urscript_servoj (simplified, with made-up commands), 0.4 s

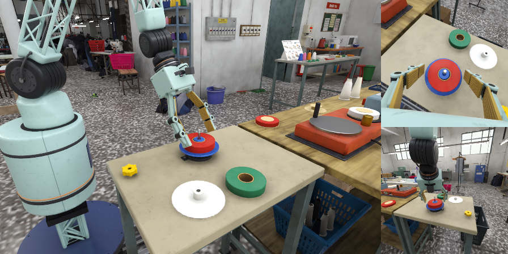R joints 36 25 145 -135 24 -13, 454 -429 77, 19 -49 -85, -94 -35 -1, 133. Torso joints 23. Camera 71 -983 402, 49 77 -40, 85 -53 0
servoj([0.6301, 0.4407, 2.5240, -2.3638, 0.4185, -0.2212])
rq_move(62)
set_torso([0.023])

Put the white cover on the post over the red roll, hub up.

servoj([0.6889, 0.3785, 2.4873, -2.1619, 0.3460, -0.4508])
rq_move(120)
